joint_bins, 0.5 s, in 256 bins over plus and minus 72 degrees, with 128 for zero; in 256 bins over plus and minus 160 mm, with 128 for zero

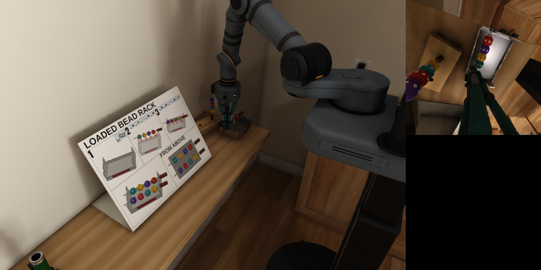R joints -26 51 56 110 -4 16 2, 516 -81 34, 0 0 -100, -52 -86 0, 6. Torso joints 890. Base. Camera 17 854 724, 45 -68 -57, -84 -54 -2

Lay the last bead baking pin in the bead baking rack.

128 128 128 128 128 128 128 33 128 128 128 128
